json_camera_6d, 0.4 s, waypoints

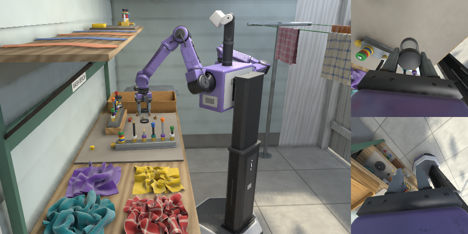R 363 -320 2325, 0 94 33, 91 14 -39, 33. L -192 -30 1779, 0 94 34, 90 -15 40, 51. Base. Camera 749, 0 -94 -33
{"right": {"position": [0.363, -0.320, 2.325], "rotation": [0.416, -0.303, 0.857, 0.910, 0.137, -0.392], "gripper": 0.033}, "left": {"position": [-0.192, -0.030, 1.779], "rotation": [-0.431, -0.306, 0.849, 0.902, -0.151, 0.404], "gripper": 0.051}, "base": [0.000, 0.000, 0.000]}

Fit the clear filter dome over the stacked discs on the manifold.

{"right": {"position": [0.362, -0.320, 2.325], "rotation": [0.416, -0.304, 0.857, 0.910, 0.136, -0.393], "gripper": 0.033}, "left": {"position": [-0.290, -0.007, 1.663], "rotation": [-0.794, -0.205, 0.573, 0.608, -0.265, 0.748], "gripper": 0.041}, "base": [0.000, 0.000, -0.001]}
